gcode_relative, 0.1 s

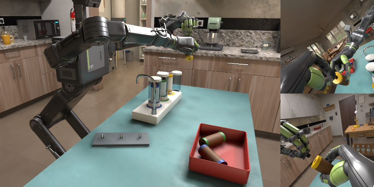R 582 132 265, 6 82 -56, 96 10 24, 31, tips 14 22 124, 24 68 125, 7 68 125, -9 41 58, -21 41 53. L 560 182 334, 27 -59 -76, -32 69 -65, 6, tips 15 -33 124, 23 -54 125, 6 -54 125, -10 -43 56, -22 -42 51. Base. Camera 782 -960 432, -37 86 -35, 92 40 1

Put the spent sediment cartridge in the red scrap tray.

T1 G91 G1 X0.0 Y0.0 Z0.0 A0.0 B0.0 C0.0 S16.4
T2 G91 G1 X0.0 Y0.0 Z0.0 A0.0 B0.0 C0.0 S0.0
